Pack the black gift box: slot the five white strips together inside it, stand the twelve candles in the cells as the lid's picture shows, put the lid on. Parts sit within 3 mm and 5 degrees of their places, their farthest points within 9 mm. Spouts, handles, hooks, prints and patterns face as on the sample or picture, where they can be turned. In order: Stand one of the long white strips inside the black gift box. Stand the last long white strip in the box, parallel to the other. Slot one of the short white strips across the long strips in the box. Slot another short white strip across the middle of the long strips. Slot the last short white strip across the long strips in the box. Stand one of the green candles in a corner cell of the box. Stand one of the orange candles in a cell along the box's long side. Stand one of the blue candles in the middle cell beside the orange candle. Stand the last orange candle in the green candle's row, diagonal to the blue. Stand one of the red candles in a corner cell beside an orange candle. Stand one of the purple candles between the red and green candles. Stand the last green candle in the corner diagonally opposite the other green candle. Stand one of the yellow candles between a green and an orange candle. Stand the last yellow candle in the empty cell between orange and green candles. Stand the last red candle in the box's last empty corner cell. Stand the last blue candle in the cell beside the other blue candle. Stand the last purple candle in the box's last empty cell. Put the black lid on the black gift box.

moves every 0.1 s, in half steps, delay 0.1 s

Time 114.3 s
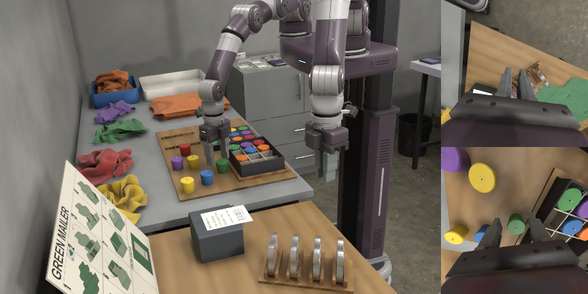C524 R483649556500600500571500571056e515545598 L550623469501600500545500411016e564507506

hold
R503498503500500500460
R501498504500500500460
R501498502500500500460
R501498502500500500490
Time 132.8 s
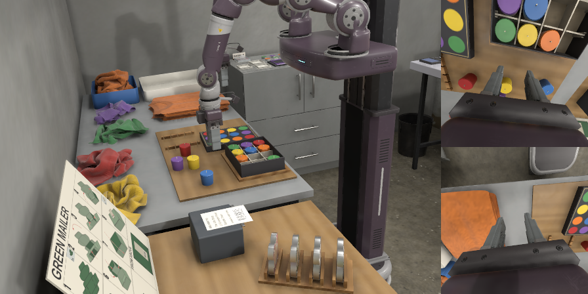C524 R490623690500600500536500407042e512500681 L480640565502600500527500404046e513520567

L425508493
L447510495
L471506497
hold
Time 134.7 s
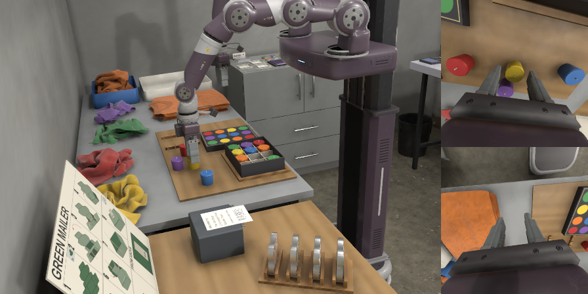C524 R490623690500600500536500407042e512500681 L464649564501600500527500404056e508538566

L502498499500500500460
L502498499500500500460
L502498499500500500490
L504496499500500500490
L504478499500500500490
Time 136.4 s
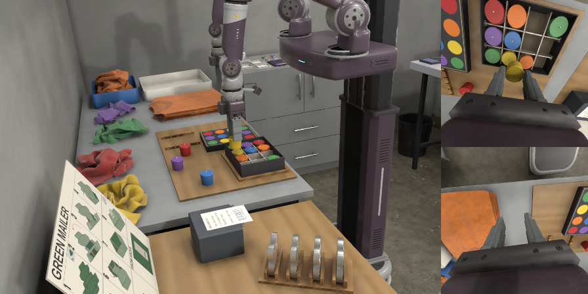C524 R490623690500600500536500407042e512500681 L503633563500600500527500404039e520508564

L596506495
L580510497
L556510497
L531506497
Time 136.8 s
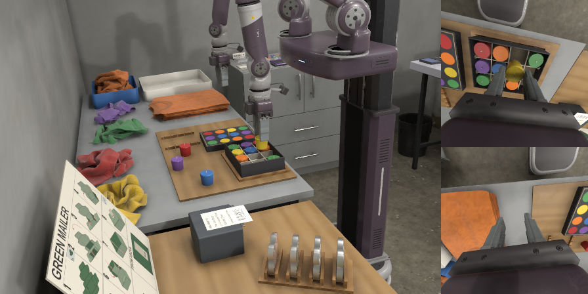C524 R490623690500600500536500407042e512500681 L523634562500600500527500404039e522507562

hold
hold
hold
hold
hold
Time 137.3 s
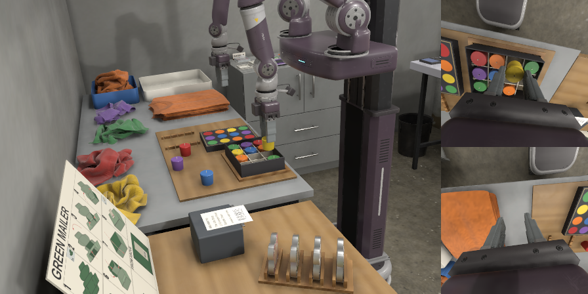C524 R490623690500600500536500407042e512500681 L527635562501600500527500404039e522508562

hold
L504516499
L504532501501502502500
L502538499
L502538499
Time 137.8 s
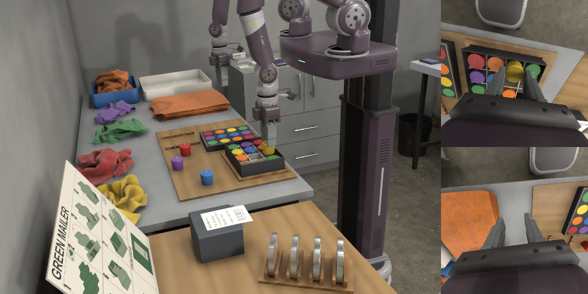C524 R490623690500600500536500407042e512500681 L527640562501600500527500404039e520512561

L502530499
L502520499
hold
hold
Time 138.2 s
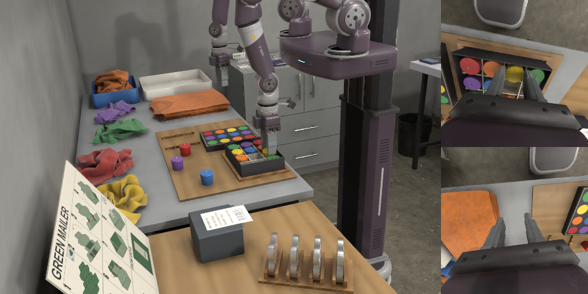C524 R490623690500600500536500407042e512500681 L527646562501600500527500404039e517519561

L502498499
hold
L502500499502500499510
L502498499502500499507
hold
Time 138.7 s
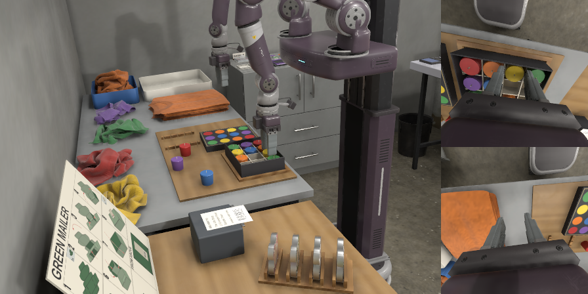C524 R490623690500600500536500407042e512500681 L527646562501600501526501404049e517520560

hold
hold
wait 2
L502482499
L496464501
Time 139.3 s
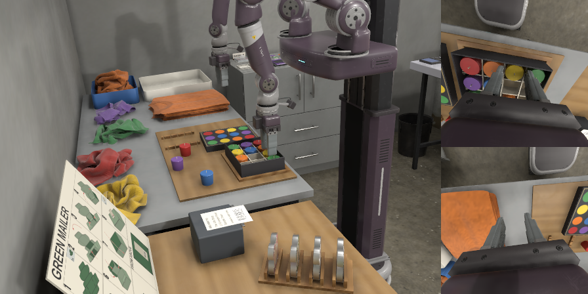C524 R490623690500600500536500407042e512500681 L527646562501600501527501404046e517519560

L469468515498500501500
L440480528
L432490531
L438496528
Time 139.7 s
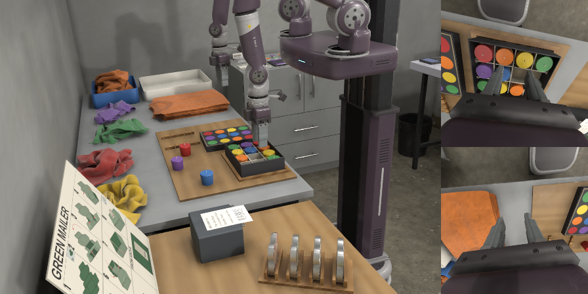C524 R490623690500600500536500407042e512500681 L518640566500600500527500404046e519513565

L443498525
L435498527
L419496535
L409496543
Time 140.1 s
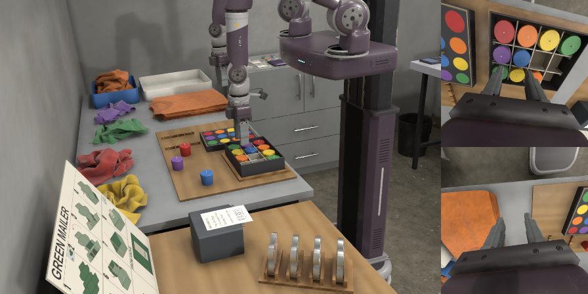C524 R490623690500600500536500407042e512500681 L503640573501600500527500404046e517514571

L405498544
L405498542
L405496542
L407498542
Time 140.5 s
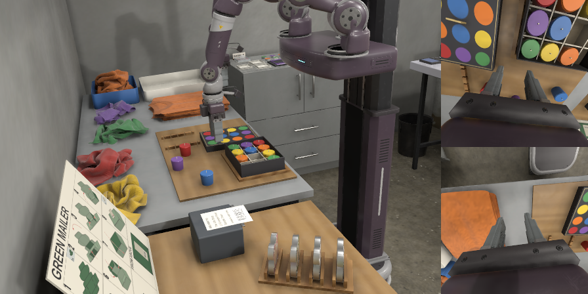C524 R490623690500600500536500407042e512500681 L482640582501600500527500404046e514519578

L408502539
L419506535
L437510527
L463510515
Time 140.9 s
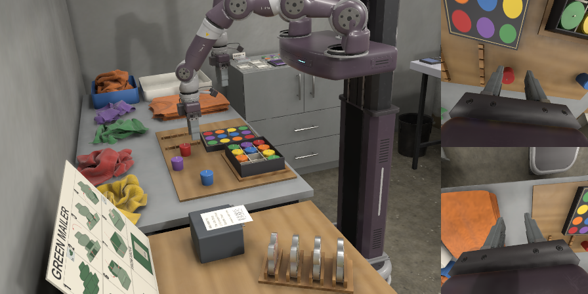C524 R490623690500600500536500407042e512500681 L463641591501600500526500404046e510531583

L487504507
L500500500
hold
hold
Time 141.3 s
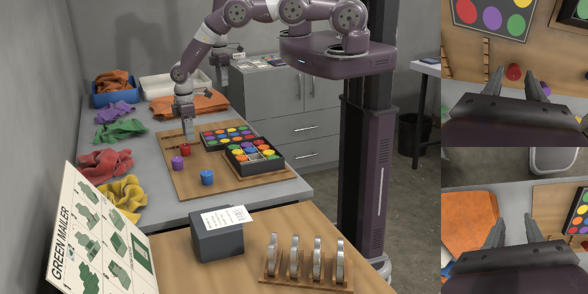C524 R490623690500600500536500407042e512500681 L459642592501600500526500404046e509537584

hold
hold
L502516499500500500510
L501532497
L501532497
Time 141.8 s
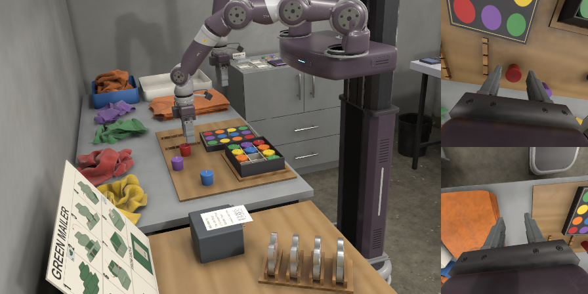C524 R490623690500600500536500407042e512500681 L459645592501600500526500404056e509539584

L501524497
L504512499
L502502499
hold
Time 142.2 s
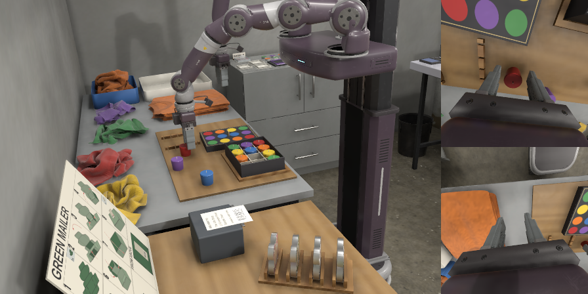C524 R490623690500600500536500407042e512500681 L459649592501600500526500404056e509544584

hold
L504498499500500500460
L504498499500500500460
L502498499500500500460
L502498499502500499490
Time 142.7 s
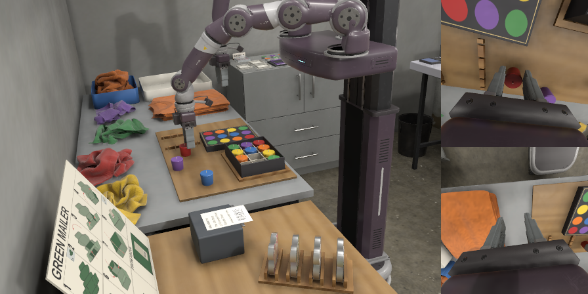C524 R490623690500600500536500407042e512500681 L459649592501600500526500404038e509544584

L502494499501500502490
L504478499501500502490
L505456496500498500500
L511436490499492498500
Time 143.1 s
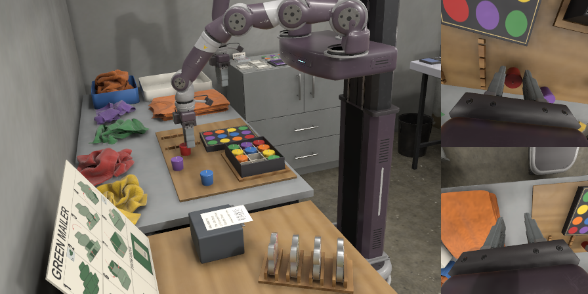C524 R490623690500600500536500407042e512500681 L459648592500600501526501404038e509542584

L523428481500484500500
L547444460500476500500
L570468439499470498500
L579486429499464498500
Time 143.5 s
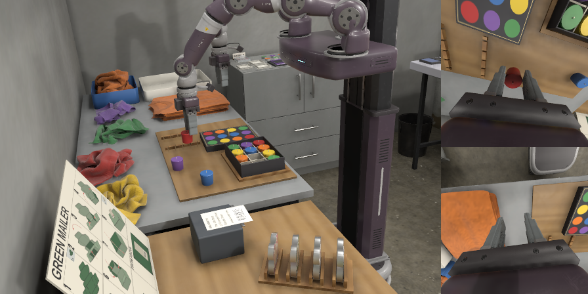C524 R490623690500600500536500407042e512500681 L464635588500600501537501407038e511526581

L583496428499462498500
L583500428499460498500
L583500428499460498500
L585500427499460498500
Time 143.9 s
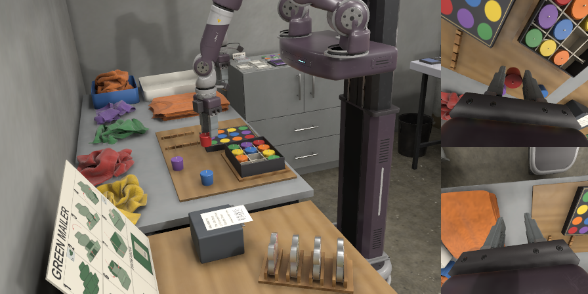C524 R490623690500600500536500407042e512500681 L481633573500600500561500421038e515515572

L585500427500462500500
L585504427500466500500
L581508431499470498500
L566510442499478498500
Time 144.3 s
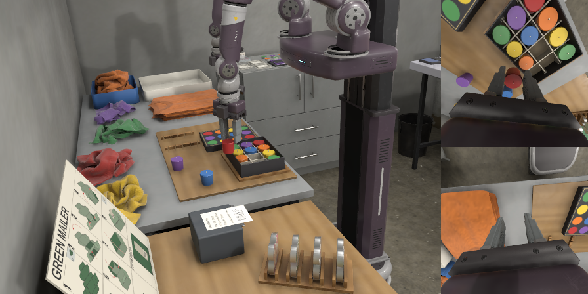C524 R490623690500600500536500407042e512500681 L499633558500600501581501441038e520509560

L548510457499486498500
L526506478
L513502493500498500500
hold
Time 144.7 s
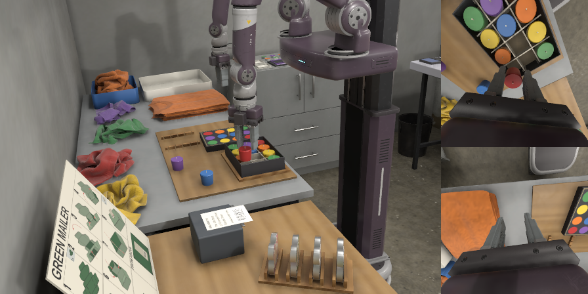C524 R490623690500600500536500407042e512500681 L509635549501600501587500451038e522509552

hold
hold
hold
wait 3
L500516500
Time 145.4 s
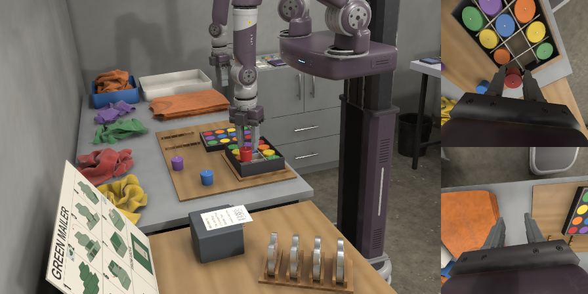C524 R490623690500600500536500407042e512500681 L510635549501600501587500451038e522509552

L500532500
L501540502
L503538501
L502530499
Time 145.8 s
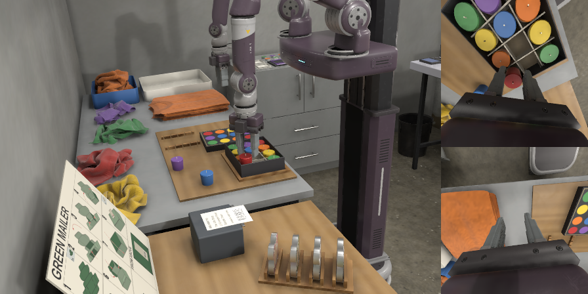C524 R490623690500600500536500407042e512500681 L509643549501600501587499451038e520515552

L502518499
hold
L502500499
hold
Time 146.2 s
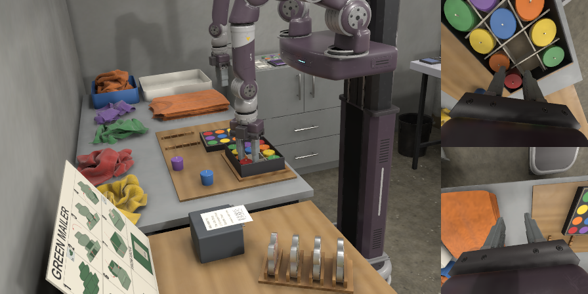C524 R490623690500600500536500407042e512500681 L509646549501600500587500451038e519520551

hold
L504500499500500500510
L504500499500500500504
L503498501
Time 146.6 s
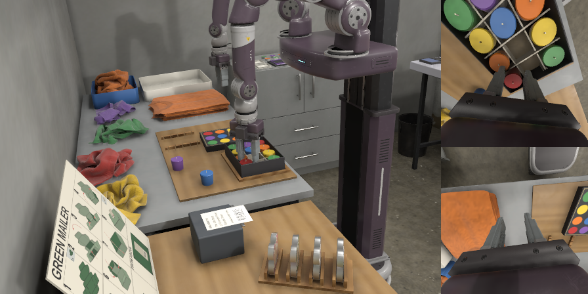C524 R490623690500600500536500407042e512500681 L509646549501600501587500451046e519520551

hold
hold
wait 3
L502480499
L497462497
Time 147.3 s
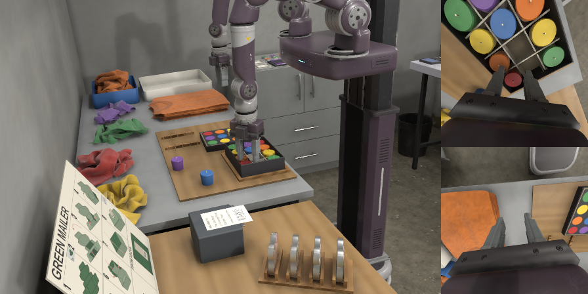C524 R490623690500600500536500407042e512500681 L509646549501600500587500451042e519520551

L471466485
L442480474
L420490467
L413496463
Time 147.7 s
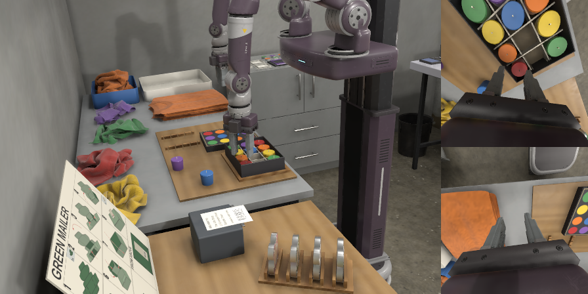C524 R490623690500600500536500407042e512500681 L503640546501600501587500451042e520515551

L412502461
L417504464
L432508471
L453510481
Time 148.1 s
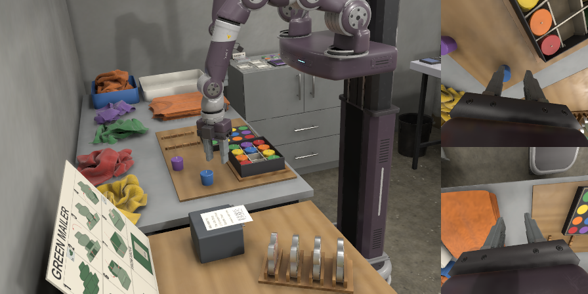C524 R490623690500600500536500407042e512500681 L483641538501600501587499451042e516523548

L478506491
L495502498
hold
L502498499
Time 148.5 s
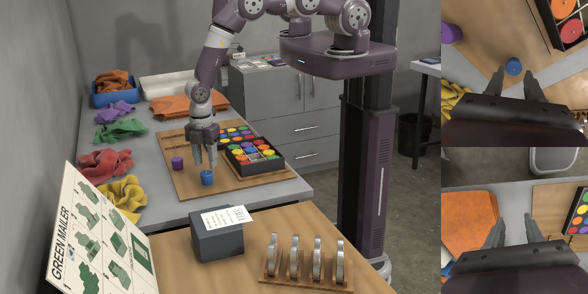C524 R490623690500600500536500407042e512500681 L476642535501600501587500451042e514528547

hold
hold
hold
L500516500500500500514
L500530500
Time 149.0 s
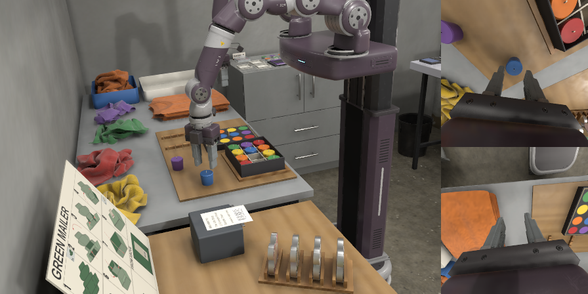C524 R490623690500600500536500407042e512500681 L476643535501600501587500451043e514528547

L501532502
L500524500
L504514501
L502502499
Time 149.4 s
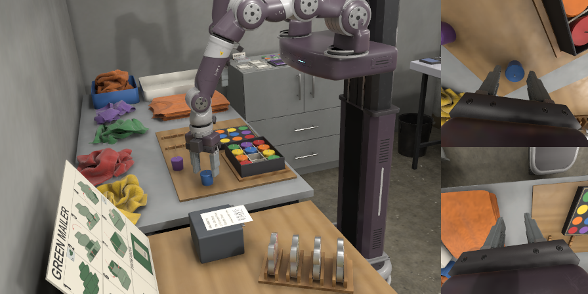C524 R490623690500600500536500407042e512500681 L476649535501600501587500451056e513534547

hold
hold
L502498499500500500460
L502498499500500500460
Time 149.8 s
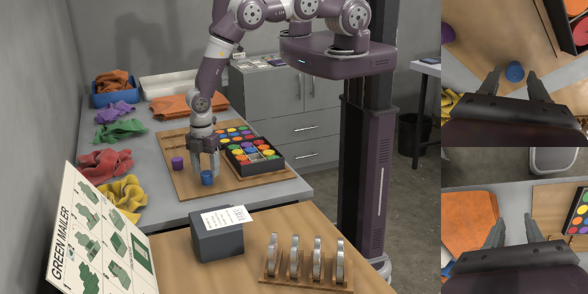C524 R490623690500600500536500407042e512500681 L476649536501600501587500451056e513534547

L502498499500500500460
L503498501500500500490
L503494501500500500490
L502478499500500500490
L504458501500498500500
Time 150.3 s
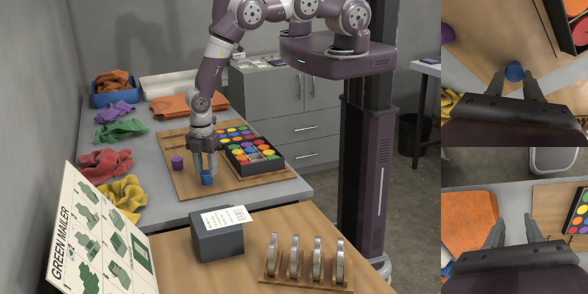C524 R490623690500600500536500407042e512500681 L476649536501600501587499451039e513534547

L515436505500486500500
L529428515500474500500
L558444532500462500500
L583468549500450500500
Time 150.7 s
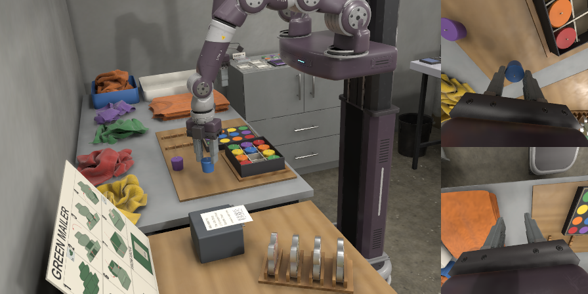C524 R490623690500600500536500407042e512500681 L479637537500600500592500460039e516522549

L595486557501444497500
L597498559501444497500
L597504557502446499500
L594506556502452499500
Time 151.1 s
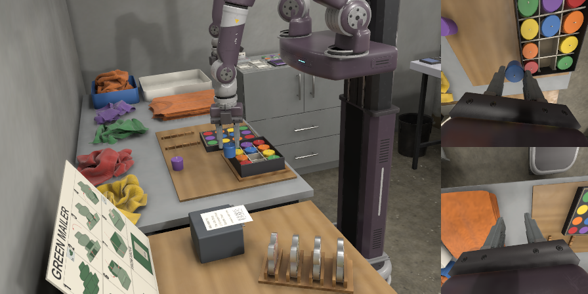C524 R490623690500600500536500407042e512500681 L498633549500600500600500498039e521510554

L576510545502464499500
L556512533502478499500
L529506517502490499500
hold
